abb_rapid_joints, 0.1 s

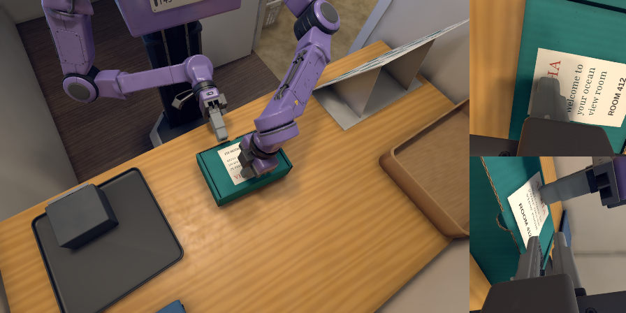R joints 6 24 117 122 152 -93 11, 442 -51 105, 97 -8 -24, 24 -2 97, 14. L joints 69 9 105 66 -76 -100 -6, 562 -35 85, 0 -20 -98, -100 1 0, 0. Torso joints 766. Base. Camera 748 -216 713, -35 25 -90, 46 89 7
T_ROB_R: MoveAbsJ [6.2,24.1,116.5,122.5,152.0,-92.9,11.0], vmax, fine, tool0;
T_ROB_R: g_MoveTo 14.3;
T_ROB_L: MoveAbsJ [69.4,9.0,105.4,66.5,-75.9,-99.5,-6.2], vmax, fine, tool0;
T_ROB_L: g_MoveTo 0.0;
Set_torso [766.1];
Set_base [0.0,0.0,0.0];

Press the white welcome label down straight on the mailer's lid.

T_ROB_R: MoveAbsJ [-2.7,18.8,120.8,127.9,147.5,-108.3,13.7], vmax, fine, tool0;
T_ROB_R: g_MoveTo 40.2;
T_ROB_L: MoveAbsJ [69.0,10.5,106.3,70.5,-75.6,-101.4,-3.1], vmax, fine, tool0;
